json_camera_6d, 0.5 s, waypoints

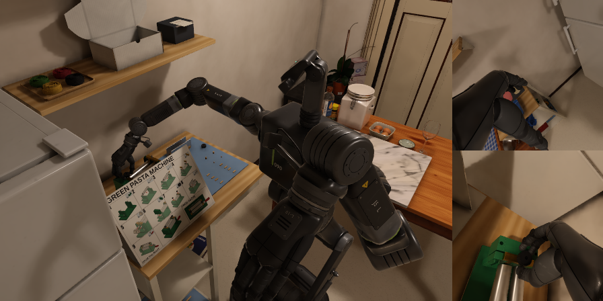R -437 103 1434, 1 79 62, -73 42 -53, 27, tips 15 24 124, 27 65 126, 5 67 125, -10 42 58, -22 41 53. L 63 192 519, 2 79 61, 77 -40 50, 96, tips 15 12 123, 21 -106 124, 4 -106 125, -13 -107 122, -28 -104 102. Base. Camera 1090, -2 -79 -61
{"right": {"position": [-0.437, 0.103, 1.434], "rotation": [0.681, 0.450, -0.578, -0.733, 0.425, -0.532], "gripper": 0.027, "thumb": [0.015, 0.024, 0.124], "index": [0.027, 0.065, 0.126], "middle": [0.005, 0.067, 0.125], "ring": [-0.010, 0.042, 0.058], "little": [-0.022, 0.041, 0.053]}, "left": {"position": [0.063, 0.192, 0.519], "rotation": [-0.634, -0.459, 0.622, 0.773, -0.397, 0.495], "gripper": 0.096, "thumb": [0.015, 0.012, 0.123], "index": [0.021, -0.106, 0.124], "middle": [0.004, -0.106, 0.125], "ring": [-0.013, -0.107, 0.122], "little": [-0.028, -0.104, 0.102]}, "base": [0.000, 0.000, 0.000]}

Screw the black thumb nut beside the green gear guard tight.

{"right": {"position": [-0.437, 0.104, 1.434], "rotation": [0.681, 0.451, -0.578, -0.733, 0.424, -0.532], "gripper": 0.010, "thumb": [0.011, 0.036, 0.123], "index": [0.028, 0.054, 0.125], "middle": [0.012, 0.062, 0.124], "ring": [-0.010, 0.042, 0.060], "little": [-0.021, 0.041, 0.054]}, "left": {"position": [0.064, 0.191, 0.519], "rotation": [-0.635, -0.463, 0.618, 0.773, -0.396, 0.496], "gripper": 0.096, "thumb": [0.015, 0.012, 0.123], "index": [0.021, -0.106, 0.124], "middle": [0.004, -0.106, 0.125], "ring": [-0.013, -0.107, 0.122], "little": [-0.028, -0.104, 0.102]}, "base": [0.000, 0.000, 0.000]}
